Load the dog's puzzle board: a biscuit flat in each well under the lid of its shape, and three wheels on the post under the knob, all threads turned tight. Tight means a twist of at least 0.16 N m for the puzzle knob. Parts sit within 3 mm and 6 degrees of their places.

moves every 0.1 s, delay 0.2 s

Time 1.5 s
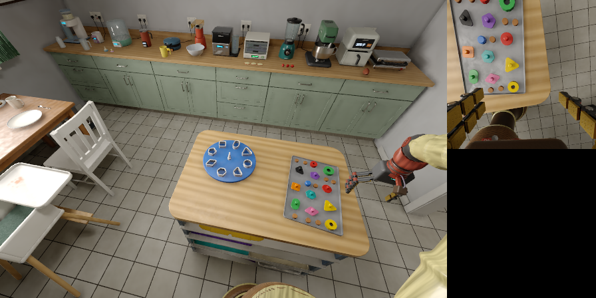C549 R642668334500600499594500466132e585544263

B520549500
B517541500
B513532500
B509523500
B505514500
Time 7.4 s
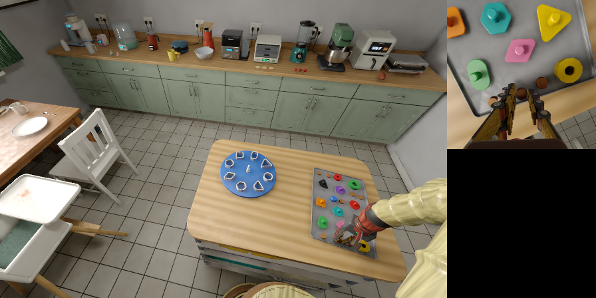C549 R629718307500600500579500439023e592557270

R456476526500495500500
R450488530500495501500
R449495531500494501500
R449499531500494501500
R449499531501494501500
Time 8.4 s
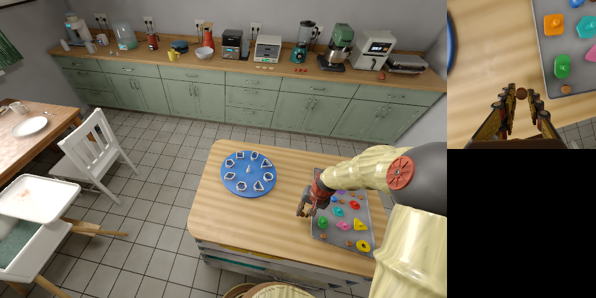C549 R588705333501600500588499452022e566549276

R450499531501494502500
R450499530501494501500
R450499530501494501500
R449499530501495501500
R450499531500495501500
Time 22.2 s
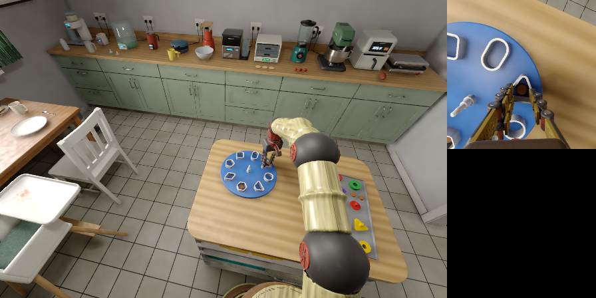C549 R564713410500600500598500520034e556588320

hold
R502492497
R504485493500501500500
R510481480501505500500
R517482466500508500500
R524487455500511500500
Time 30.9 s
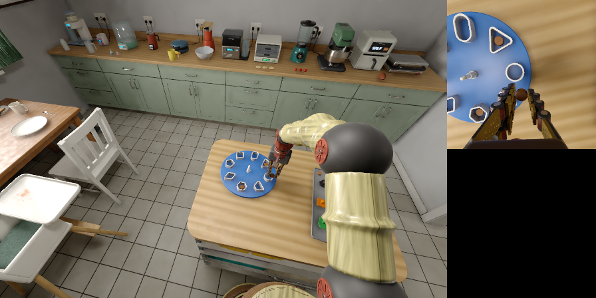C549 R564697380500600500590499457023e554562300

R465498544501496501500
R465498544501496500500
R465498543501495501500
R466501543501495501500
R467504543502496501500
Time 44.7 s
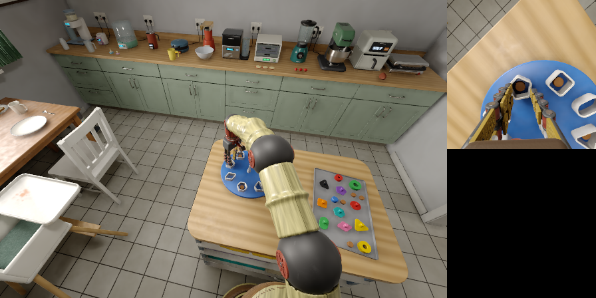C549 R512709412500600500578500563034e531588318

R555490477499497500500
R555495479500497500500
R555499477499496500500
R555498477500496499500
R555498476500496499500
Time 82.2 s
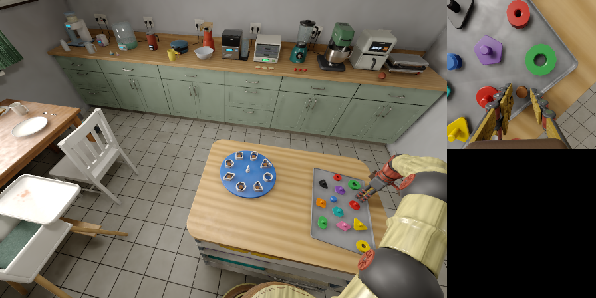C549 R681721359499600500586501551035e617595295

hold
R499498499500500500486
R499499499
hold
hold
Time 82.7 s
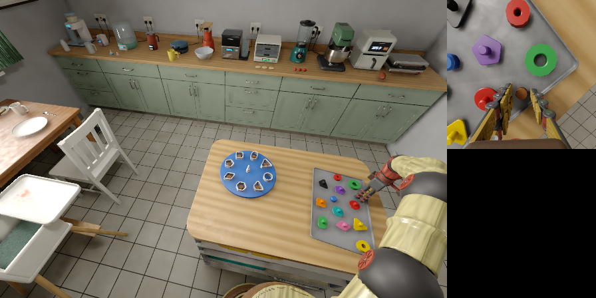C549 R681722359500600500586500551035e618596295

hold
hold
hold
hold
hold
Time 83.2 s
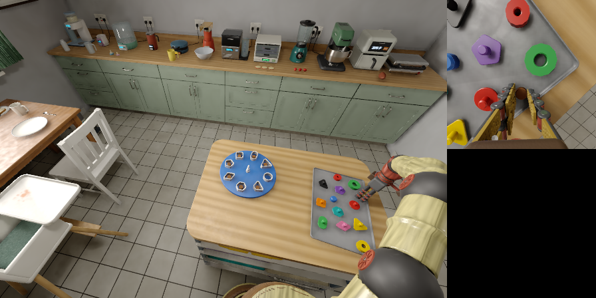C549 R681722359500600500586500551023e618596295

hold
R498491499
R497482500
R490469502
R479462503500501500500
R464465507500503500500
R452475510500504500500
R444488512499504500500
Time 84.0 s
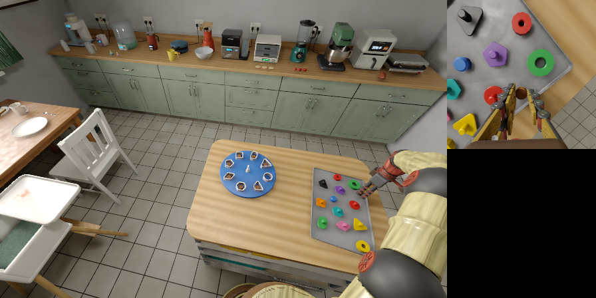C549 R677712360500600501586500551023e613588294

R444493513499504501500
R443497512500504501500
R444498512500504501500
R443498512500504501500
R443498512500504501500
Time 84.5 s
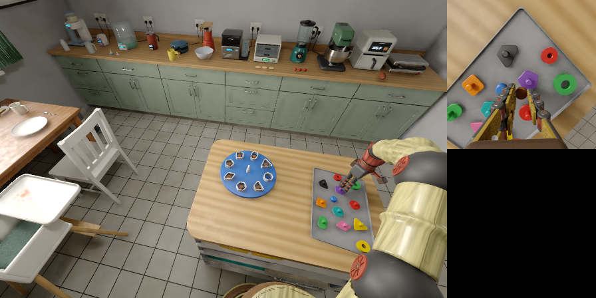C549 R655705366500600500589500545023e600576296

R443498512500504501500
R443498513500504500500
R443499512500505501500
R443498512500505501500
R444498512500504501500
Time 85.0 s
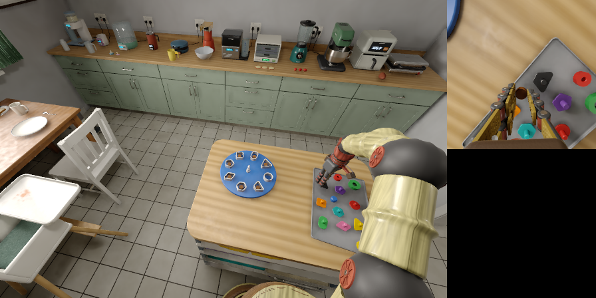C549 R624705373501600500593499538023e585571299

R444498512500504501500
R444499512500504501500
R445498512501504501500
R445498512501504501500
R445498511500504501500
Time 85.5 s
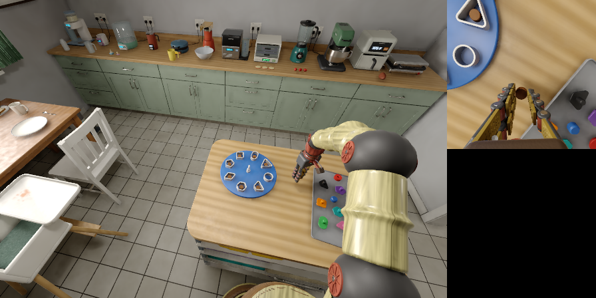C549 R596705380501600500595500530023e571569302

R447500512500504501500
R452501511500504501500
R465503507
R478503503
R491502500501501501500
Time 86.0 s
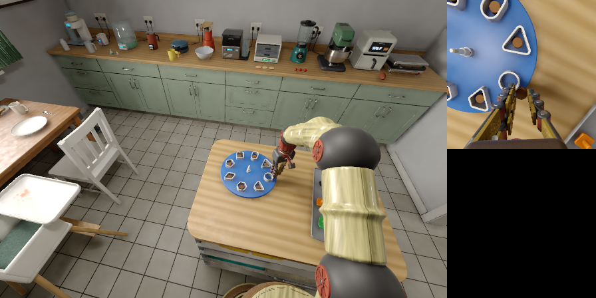C549 R571706387501600500597499524023e558569305

Re499503508
hold
hold
hold
hold
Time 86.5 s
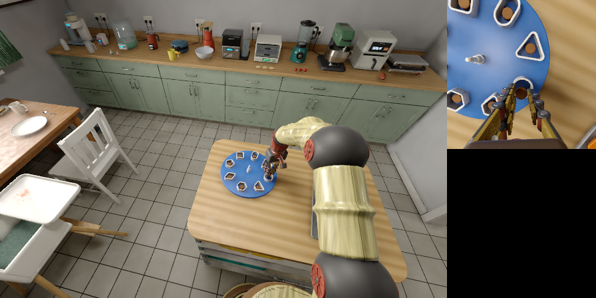C549 R563707388500600500598500522022e556570307

hold
R502498498
R503498498
hold
hold
hold
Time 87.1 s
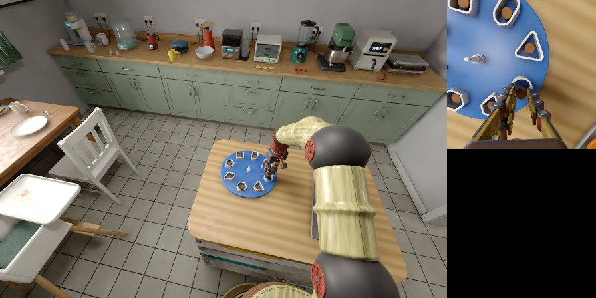C549 R564707388500600501598500522022e556570306

R500501499
R500504499
R500510499
R501513499
R501512499
R501507499500500500512
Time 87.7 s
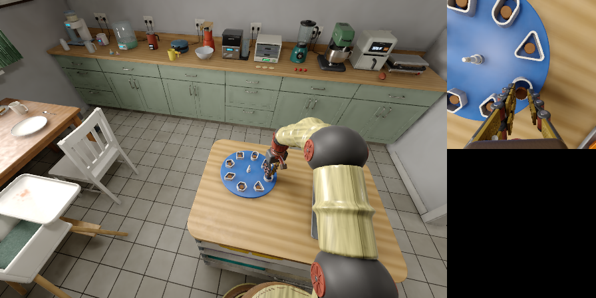C549 R564709388500600501598500522023e556571307

hold
R500500498
hold
hold
hold
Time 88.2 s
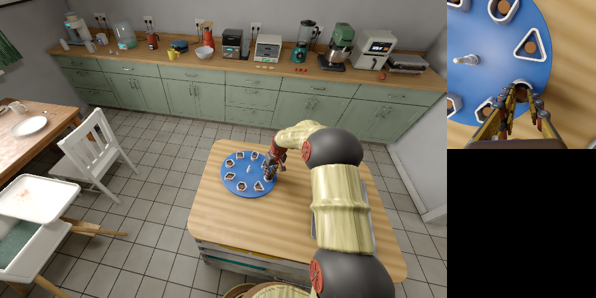C549 R564713388500600500598500522022e556574309

hold
hold
hold
hold
hold
hold
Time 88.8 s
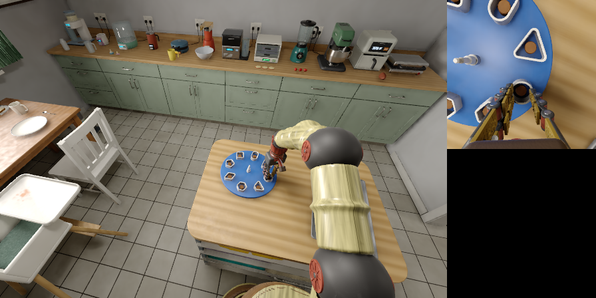C549 R564714388500600500598500522034e556574309

R502492497500500500495
R506486495500502500500
R518481489500507500500
R531482481500513500500
R541487476500517500500
R545493474500518500500
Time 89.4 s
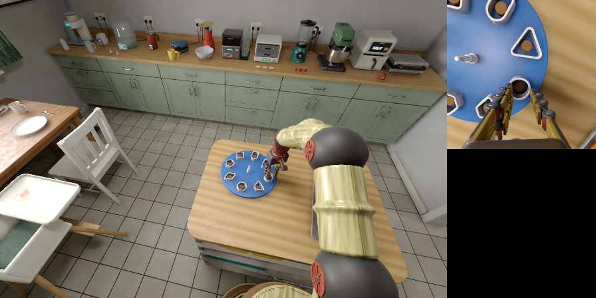C549 R566710387500600500598500518032e558571306

R546497473500519500500
R546498473499519500500
R545498473499519500500
R545498474500519500500
R546498473500519499500
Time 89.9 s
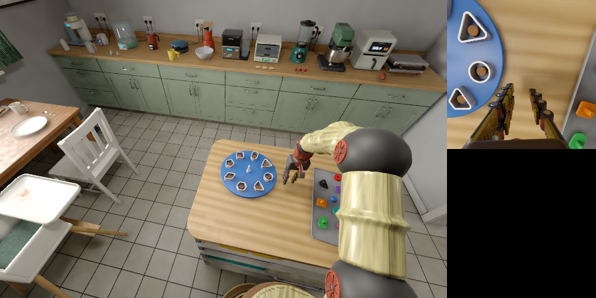C549 R588707374500600501599500486030e568565299

R546499473500519499500
R545500473499519500500
R545501473499519500500
R544504475500518500500
R539508477500517499500
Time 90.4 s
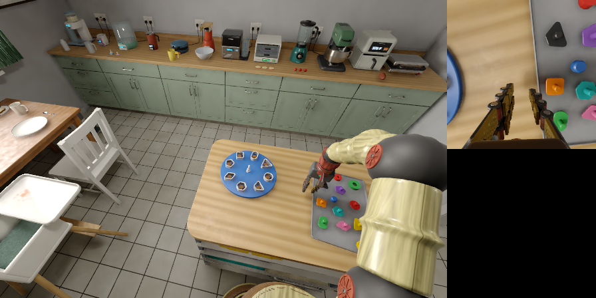C549 R610707362499600501589501454030e579563293

R527511484500512499500
R514511491500506499500
R504507496
hold
hold
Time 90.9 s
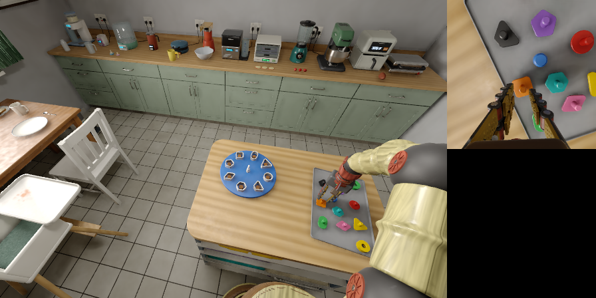C549 R626711353499600501576501434030e587566290

hold
hold
hold
hold
R499499500
hold
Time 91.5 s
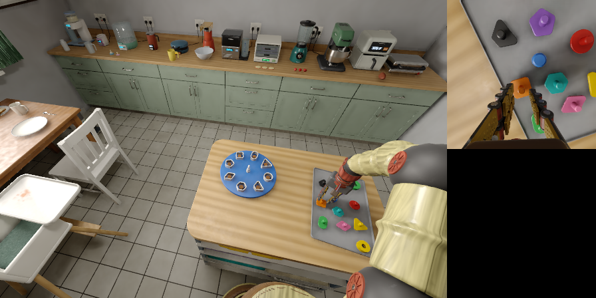C549 R626712352500600501576500434030e588566290

R499499499
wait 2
R500501499
R500505499
R500512499
R500515499500501500480
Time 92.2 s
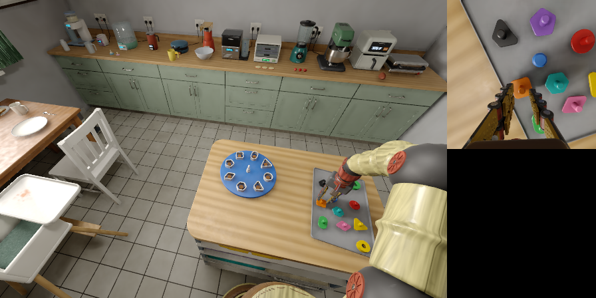C549 R626713352500600501576500434030e588566290

R500513498
R500508499500500500500
hold
R499500499
hold
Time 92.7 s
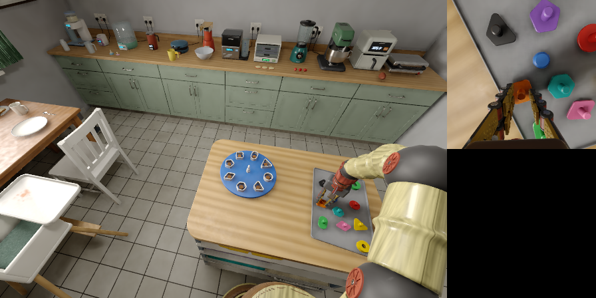C549 R626719352500600500575500434027e590570293

hold
R500499499500500500494
R500499499500500500494
hold
hold
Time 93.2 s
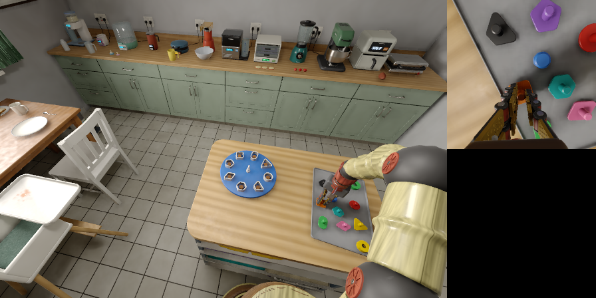C549 R626720352500600500575500434014e590570293

R500491499
R499481500
R496465503
R490455505500499500500
R480452512500498500500
R470458520499497500500
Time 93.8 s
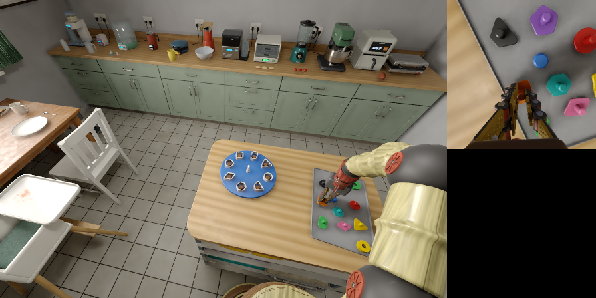C549 R626713352500600500575500434013e588567290

R461471528499496500500
R455483533499495501500
R452493534500495501500
R452496535501495501500
R452499533501495501500
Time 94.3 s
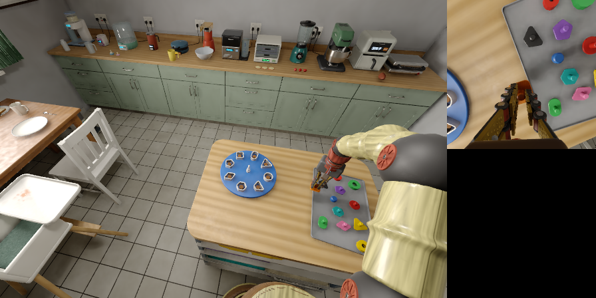C549 R611696364501600500579499438013e577559290

R453499533501495501500
R453498533501495500500
R453498534501496500500
R453498534501496501500
R454499533500495501500
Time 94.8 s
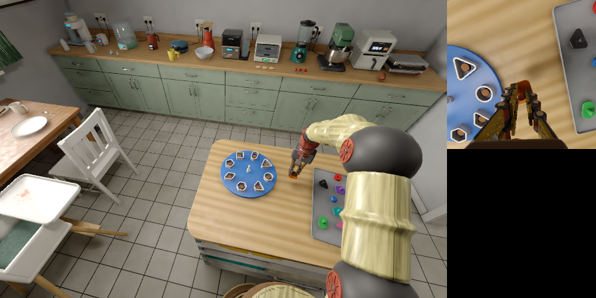C549 R587695381501600500584499446013e566563299

R454498534501495501500
R453498533501495501500
R453498533501495501500
R453498533501495501500
R453498534501495500500
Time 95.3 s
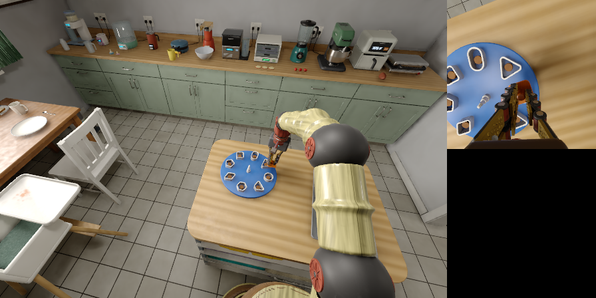C549 R564695399500600500588499452013e555571309

R454498534501495500500
R454501533501495501500
R455506531501495501500
R460516528501496501500
R467524523501497500500
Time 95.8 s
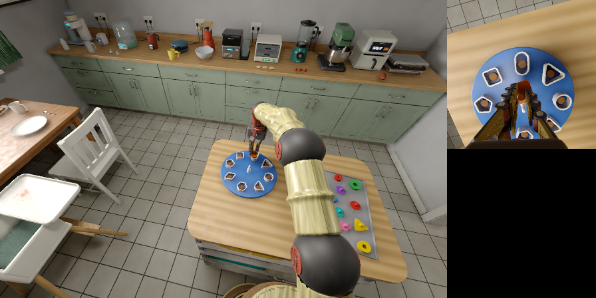C549 R540695417501600500592499460013e544584319

R481525514
R492519505501499501500
R500508499
R502501497
hold
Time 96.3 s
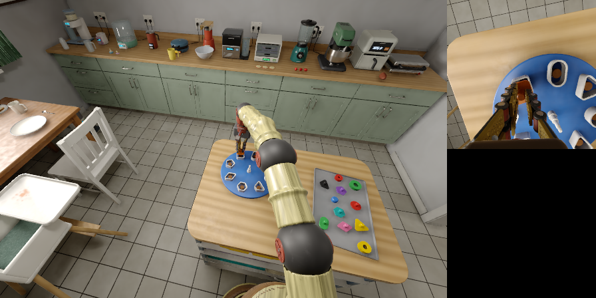C549 R527706427501600499594499465013e538601327

hold
hold
hold
hold
R502497497
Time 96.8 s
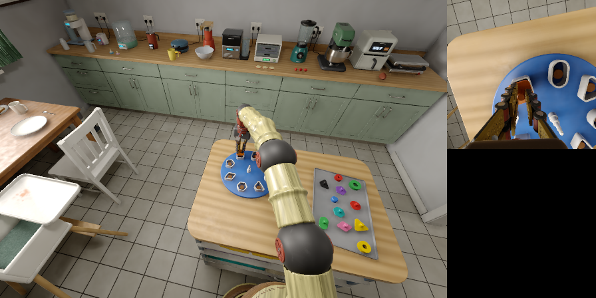C549 R526707428500600500594500465013e537602328

hold
hold
R501498498
hold
hold
R501501497
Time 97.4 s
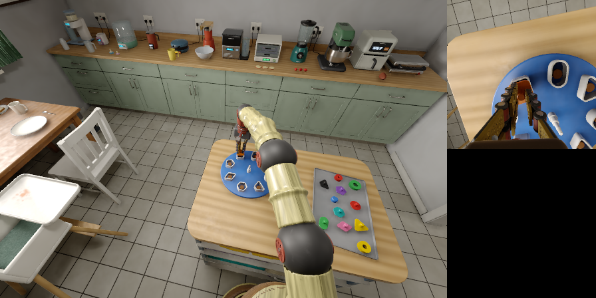C549 R527707427500600500594500465013e537602327

R501505497
R501508498
R501509499
R501508498
R501506498
R500503497
